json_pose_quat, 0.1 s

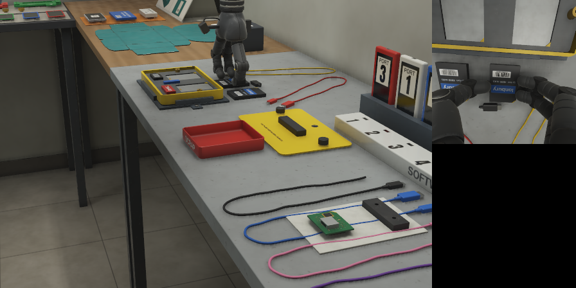R 693 -588 860, -1 0 -100, 71 70 0, 46, tips 0 -36 160, 15 33 161, -15 33 160. Base. Camera -636 -1196 1278, 83 41 -37, 44 -90 -1
{"arm": {"position": [0.693, -0.588, 0.860], "rotation": [0.004, -0.384, -0.923, 0.000], "gripper": 0.046, "thumb": [0.000, -0.036, 0.160], "index": [0.015, 0.033, 0.161], "middle": [-0.015, 0.033, 0.160]}, "base": [0.000, 0.000, 0.000]}

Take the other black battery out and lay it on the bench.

{"arm": {"position": [0.693, -0.588, 0.859], "rotation": [0.005, -0.384, -0.923, 0.000], "gripper": 0.050, "thumb": [0.000, -0.038, 0.163], "index": [0.015, 0.036, 0.162], "middle": [-0.015, 0.036, 0.161]}}
